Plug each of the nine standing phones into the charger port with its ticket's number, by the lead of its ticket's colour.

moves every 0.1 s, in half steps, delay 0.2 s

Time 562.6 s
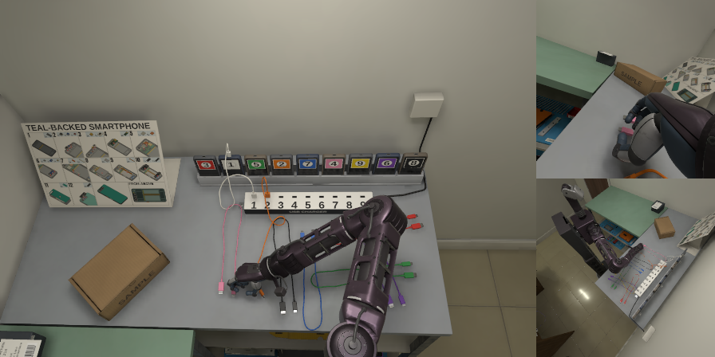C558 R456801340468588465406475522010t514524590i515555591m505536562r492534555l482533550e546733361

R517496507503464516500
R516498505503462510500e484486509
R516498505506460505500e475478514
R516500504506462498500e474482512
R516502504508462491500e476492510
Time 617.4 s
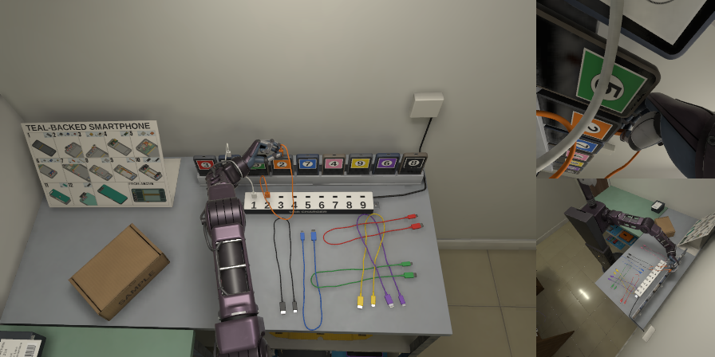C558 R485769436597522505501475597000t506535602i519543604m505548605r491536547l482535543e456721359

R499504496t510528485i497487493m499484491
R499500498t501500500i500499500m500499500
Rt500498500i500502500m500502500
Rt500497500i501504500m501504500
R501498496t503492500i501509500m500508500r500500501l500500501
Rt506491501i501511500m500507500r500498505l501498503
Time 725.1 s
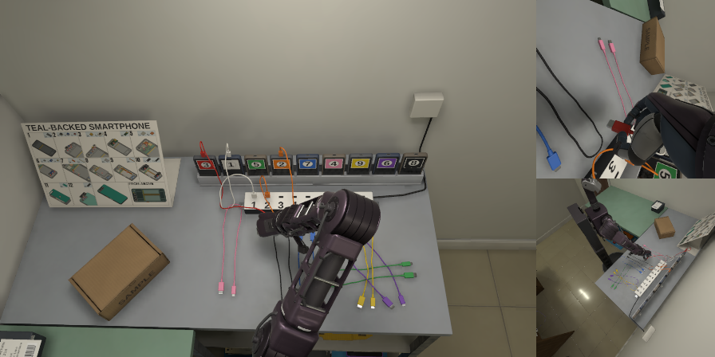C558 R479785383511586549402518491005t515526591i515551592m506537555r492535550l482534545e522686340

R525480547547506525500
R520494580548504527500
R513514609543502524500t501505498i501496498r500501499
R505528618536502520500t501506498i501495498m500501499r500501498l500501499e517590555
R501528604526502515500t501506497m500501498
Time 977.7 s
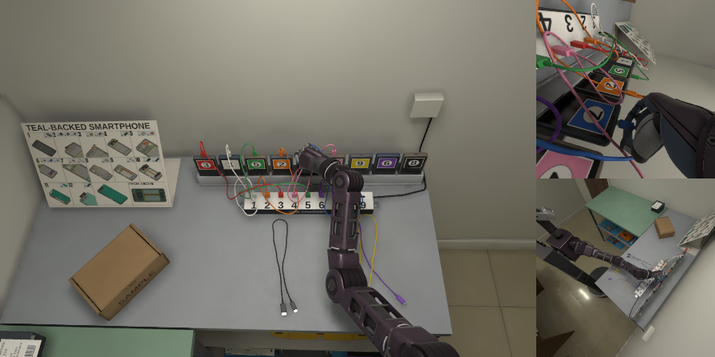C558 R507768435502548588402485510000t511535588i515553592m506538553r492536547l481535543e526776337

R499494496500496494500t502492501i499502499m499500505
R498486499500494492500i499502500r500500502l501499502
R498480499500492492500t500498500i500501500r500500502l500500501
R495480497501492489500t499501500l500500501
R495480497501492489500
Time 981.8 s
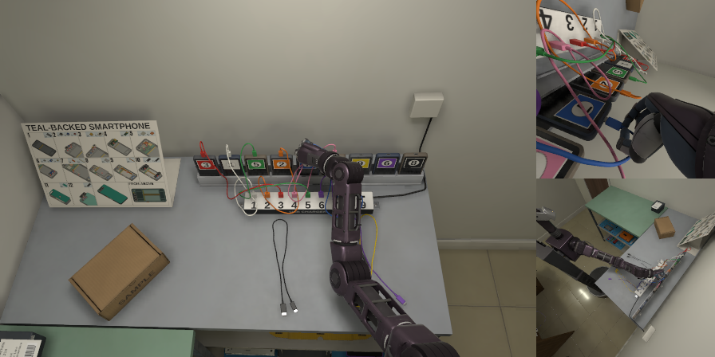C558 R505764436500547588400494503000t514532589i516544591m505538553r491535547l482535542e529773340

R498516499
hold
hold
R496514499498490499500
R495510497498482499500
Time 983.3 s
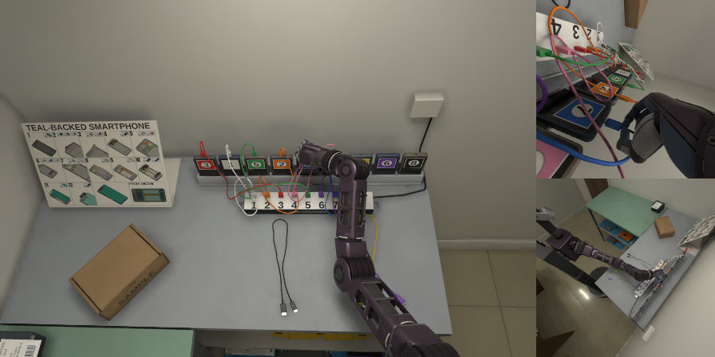C558 R505764436490547588401494492000t514532589i516544591m505538553r491535547l482535542e531771342

R498518501
R498520501
hold
hold
R496520501498508499500
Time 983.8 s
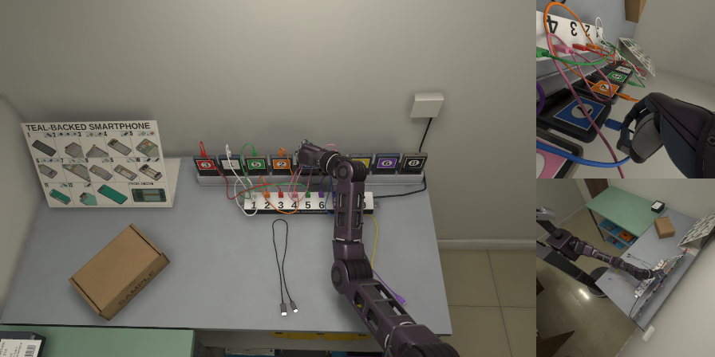C558 R505764436493547588400494496000t513532589i516544591m505538553r491535547l482535542e530772341

R496520501498512499500
R496522501499502498500
R496522501499490498500
R499518502499492498500
R498518499498502499500
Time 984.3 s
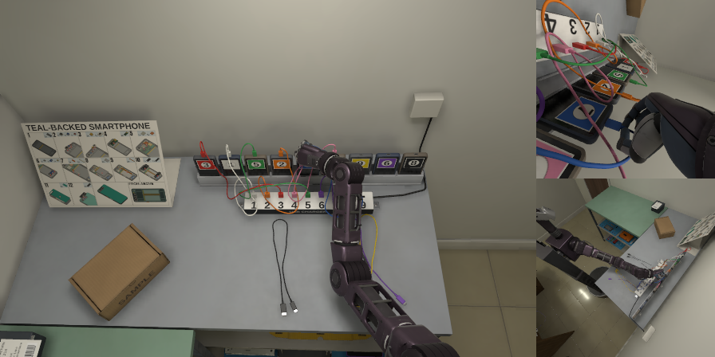C558 R505765436496547588400494499000t513532589i516544591m505538553r491535547l482535542e529773340

R497518497498506499500
hold
hold
R499506498
R501496498
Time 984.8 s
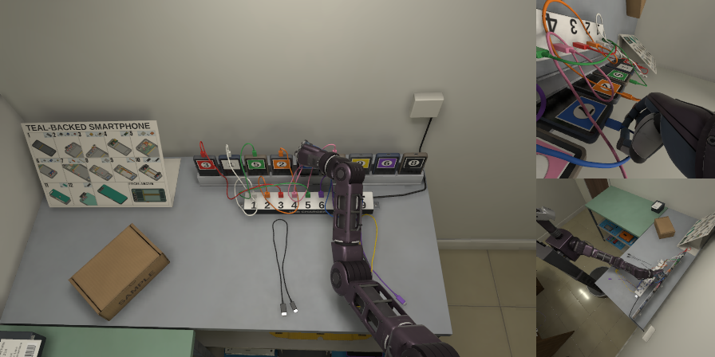C558 R505765436497547588400494499000t513532589i516544591m505538553r491535547l482535542e529773341

R501494498
hold
Rt503511495i502489493r500501500
Rt502507497i501493496
R501496498t501506498i501494497
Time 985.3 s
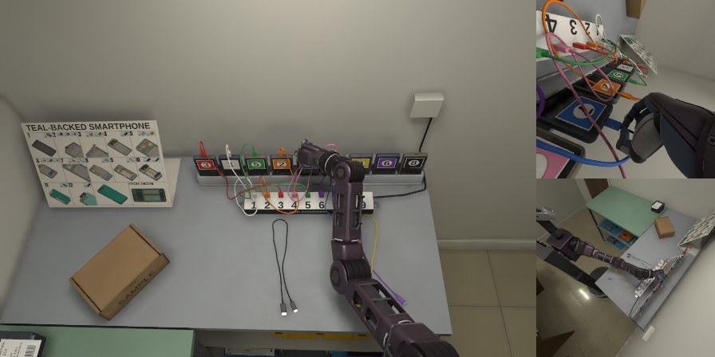C558 R505764436497548588400495499000t514532590i517543591m505538553r491535547l482535542e529773341

Rt501504498i501496497m500500501l500500501
R501498498t501499499i500503499m500499504r500499503
Rt500493501i498511500m500499507r500497505l501498504
Rt500491500i498513500m500501506r500499504l501498506
Rt499490500m500500505r500500502
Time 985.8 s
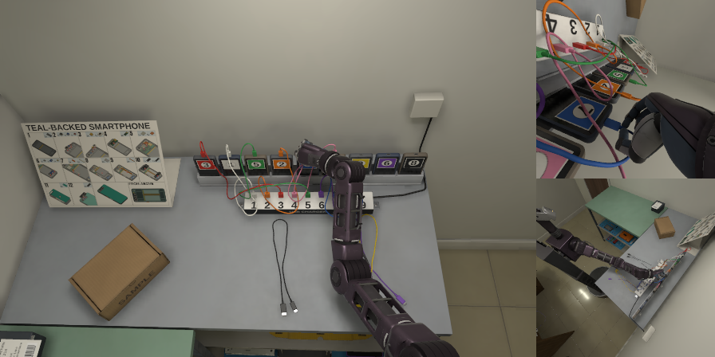C558 R505764436497548588400495499000t515530590i516546591m505537555r491535549l481535543e529773341

Rt500492500m500500504r500500502
hold
Rr500500502l500500501
Rr500500502l500500501
hold
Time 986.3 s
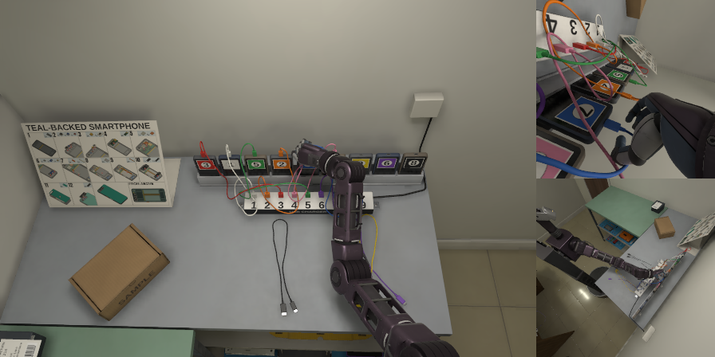C558 R505764436497548588400495499016t515519590i514557592m505537562r491534554l482533549e529773341

R500496487t499500500
R499492477r500500501
R495484464t499501500
R490476455
R489466443t500501500
R491456436t500501500e500518485
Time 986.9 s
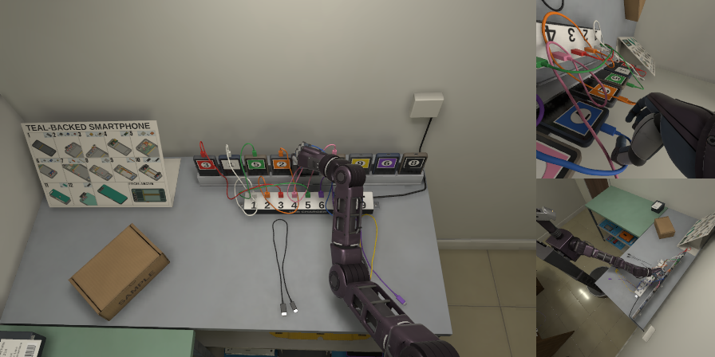C558 R505762431497548588400495499015t514520590i514558592m505537563r491534555l482533550e529774339

R493452429e556530504
R495456428500500500500e605530522
R497472449e595518523
Re548504514
hold
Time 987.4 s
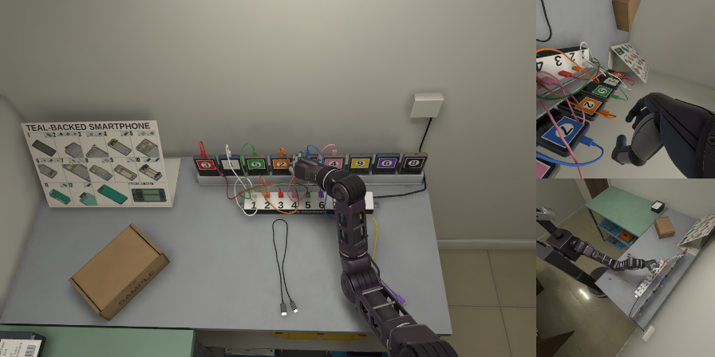C558 R503752416498547588400495500014t514521590i514558592m505537563r491534556l482533550e536780338

hold
R499498498
R501494496
R501488496e511492509
R499482496e517488514
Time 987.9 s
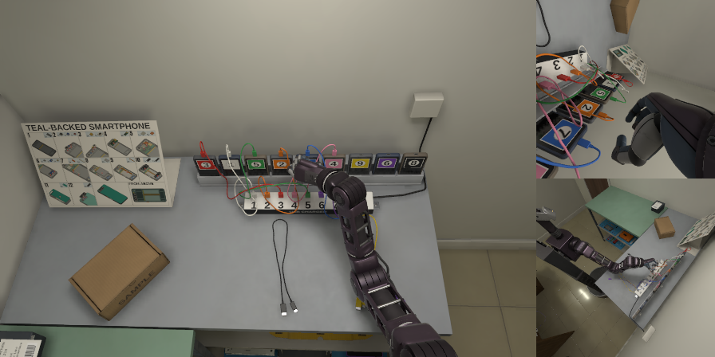C558 R503752415497548588400495499014t514521590i514558592m505537563r491534556l482533550e542781340

R499480498e520484517
R499482498e514488512
hold
hold
hold
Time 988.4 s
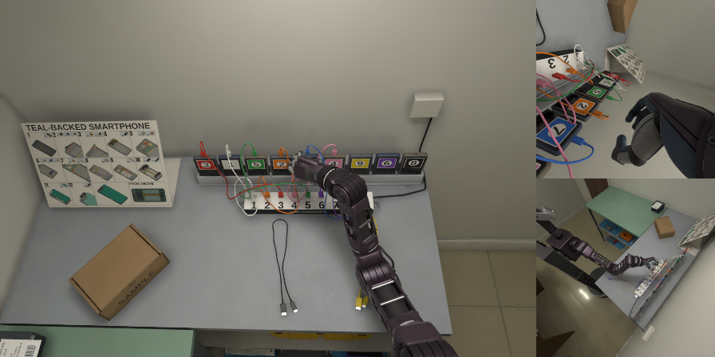C558 R503748415497548588400495499014t514521590i514558592m505537563r491534556l482533550e545779342

R499496498
R499484498e500484500
R501466498e500466500
R501448498e501450502
R501440498e500444506
R499446498e499448504
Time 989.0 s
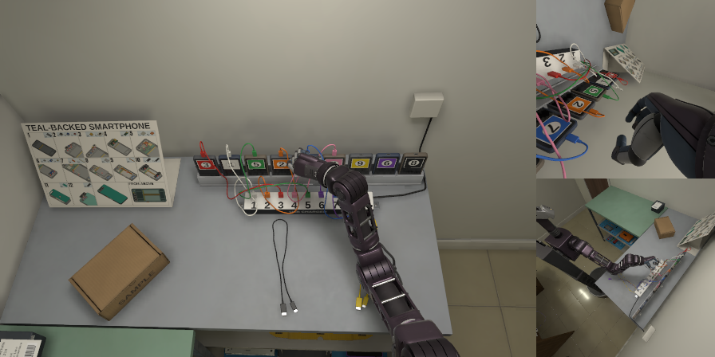C558 R503744415497548588400495499014t514521590i514558592m505537563r491534556l482533550e546775343

R499452498e501452502
R499454496e500454500
R499458496e499458498
R499468496e500466494
R499486498
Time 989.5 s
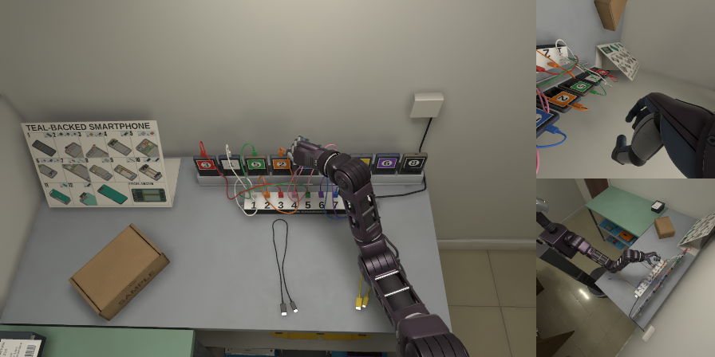C558 R503731415497548588400495499014t514521590i514558592m505537563r491534556l482533550e546763343

hold
hold
hold
hold
R486502490498496501500e509496503
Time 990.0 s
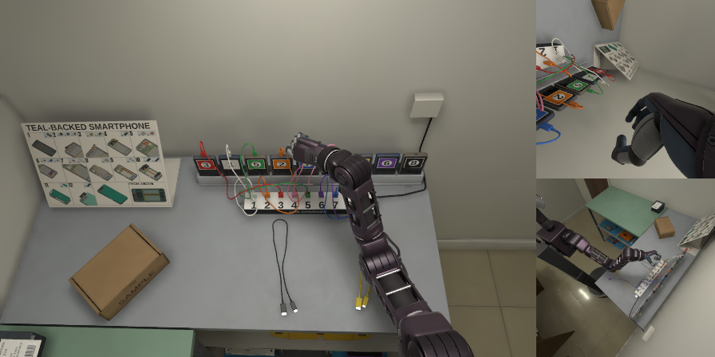C558 R503729415497548588400495499014t514521590i514558592m505537563r491534556l482533550e546759342

R471508480494490502500e521494508
R448518466490480501500e535490512
R429530453484474501500e541486517
R415544436475468501500e546478519
R411558423468466499500e549470523
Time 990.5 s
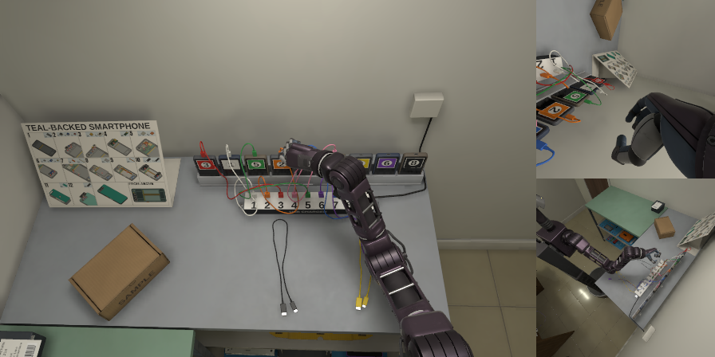C558 R496731410489552585401494491014t514521590i514558592m505537563r491534556l482533550e549758344

R417568413462466499500e547464523
R428574409458470498500e526476515
R441580403453472496500e503496503
R452584400451474492500e501498502
R466588395446478489500e501504498
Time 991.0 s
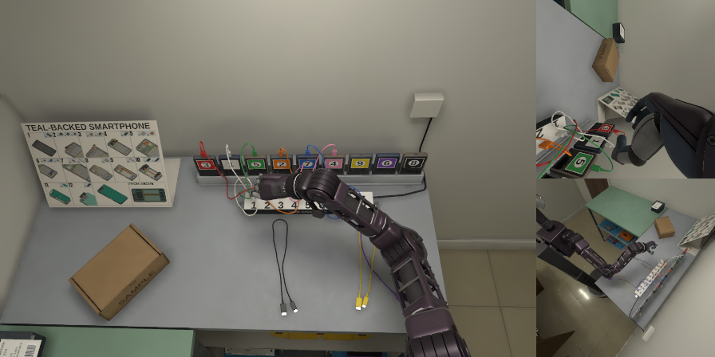C558 R476747391471573561406489469014t514521590i514558592m505537563r491534556l482533550e560752348

R479588398444484488500e500512492
R492586398443490484500e504512493
R502588397442494482500e508512493
R514584402441498478500e511518488
R524580407443502478500e511526482
